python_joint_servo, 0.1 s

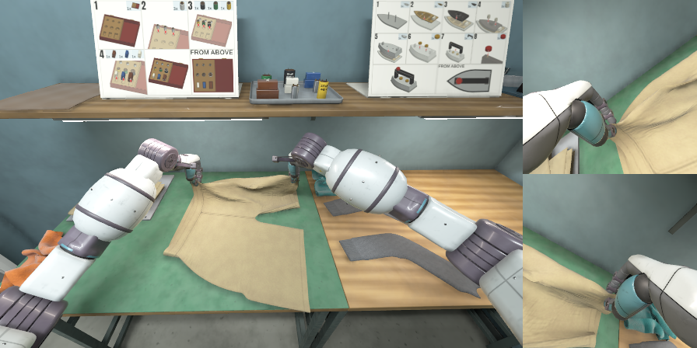R joints 87 35 -62 95 -149 77 -123, 866 -134 892, 8 -1 -100, 99 -9 8, 0, tips 22 51 151, 30 70 154, 6 70 153. L joints 66 35 -28 94 33 -73 21, 864 274 880, 10 -1 -100, -99 9 -10, 0, tips 23 -48 152, 30 -68 154, 6 -65 153. Torso joints 434. Base. Head 0 37. Camera 225 0 1402, 80 0 -60, 0 -100 0
right.servo_j([1.512, 0.614, -1.077, 1.658, -2.604, 1.351, -2.144])
right.gripper.move(0.000)
right.move_thumb(0.022, 0.051, 0.151)
right.move_index(0.030, 0.070, 0.154)
right.move_middle(0.006, 0.070, 0.153)
left.servo_j([1.153, 0.614, -0.481, 1.644, 0.578, -1.274, 0.368])
left.gripper.move(0.000)
left.move_thumb(0.023, -0.048, 0.152)
left.move_index(0.030, -0.068, 0.154)
left.move_middle(0.006, -0.065, 0.153)
torso.move(0.434)
base.move(0.000, 0.000, 0.000)
head.move(0.000, 0.648)

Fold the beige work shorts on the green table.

right.servo_j([1.511, 0.637, -1.074, 1.731, -2.605, 1.401, -2.109])
right.move_thumb(0.024, 0.066, 0.145)
right.move_index(0.029, 0.058, 0.149)
right.move_middle(0.006, 0.066, 0.151)
left.servo_j([1.127, 0.627, -0.471, 1.684, 0.566, -1.261, 0.383])
left.move_thumb(0.024, -0.070, 0.143)
left.move_index(0.029, -0.051, 0.147)
left.move_middle(0.006, -0.060, 0.150)
